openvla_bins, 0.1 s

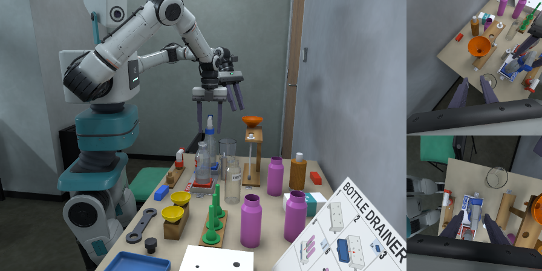R 26 -23 1141, 0 95 30, 99 3 -10, 62. L 155 -124 1282, 27 96 -12, -82 16 -55, 35. Base. Camera 483, -1 -96 -28

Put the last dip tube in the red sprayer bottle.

128 123 127 128 128 128 123 128 128 128 128 128 128 70 128 128 128
